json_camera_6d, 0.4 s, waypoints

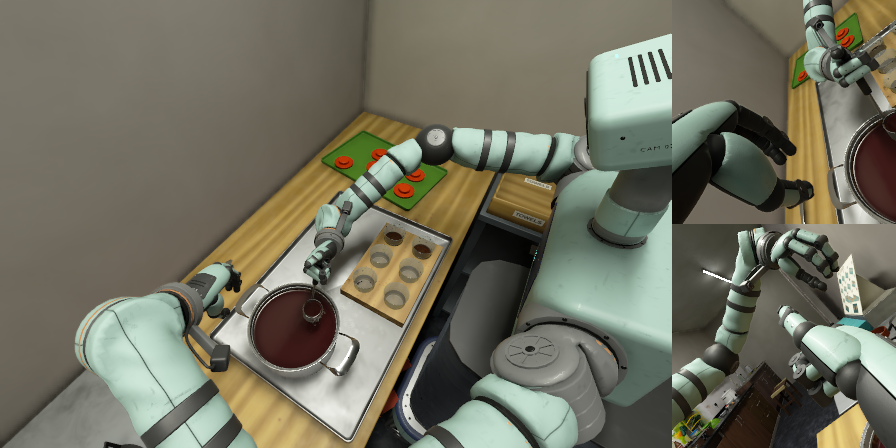R -1 112 586, 50 57 -65, -86 28 -42, 0, tips 54 80 67, 19 38 47, 4 38 45. L -171 120 513, 1 51 86, -17 85 -50, 27, tips 12 -19 105, 17 -58 105, 4 -59 105. Base. Camera 772, -2 -65 -76
{"right": {"position": [-0.001, 0.112, 0.586], "rotation": [0.057, -0.773, -0.632, -0.863, 0.280, -0.420], "gripper": 0.000, "thumb": [0.054, 0.080, 0.067], "index": [0.019, 0.038, 0.047], "middle": [0.004, 0.038, 0.045]}, "left": {"position": [-0.171, 0.120, 0.513], "rotation": [0.985, 0.147, -0.094, -0.174, 0.850, -0.498], "gripper": 0.027, "thumb": [0.012, -0.019, 0.105], "index": [0.017, -0.058, 0.105], "middle": [0.004, -0.059, 0.105]}, "base": [0.000, 0.000, 0.000]}

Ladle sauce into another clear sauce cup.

{"right": {"position": [0.002, 0.102, 0.591], "rotation": [-0.013, -0.788, -0.616, -0.876, 0.307, -0.373], "gripper": 0.000, "thumb": [0.054, 0.080, 0.067], "index": [0.019, 0.040, 0.047], "middle": [0.004, 0.039, 0.044]}, "left": {"position": [-0.171, 0.119, 0.513], "rotation": [0.985, 0.146, -0.093, -0.173, 0.851, -0.496], "gripper": 0.026, "thumb": [0.012, -0.020, 0.105], "index": [0.017, -0.058, 0.105], "middle": [0.004, -0.059, 0.105]}, "base": [0.000, -0.001, 0.000]}
